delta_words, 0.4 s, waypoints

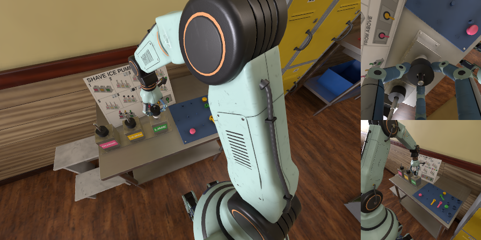R -124 535 414, 0 100 0, 42 0 -91, 43, tips 0 -30 146, 26 15 146, -25 14 146. Base. Head -21 57. Camera 703, 0 84 55, 100 0 0

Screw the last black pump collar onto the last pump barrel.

R down 10 near 1 close 15t500513495i482490493m518490492 B500500500
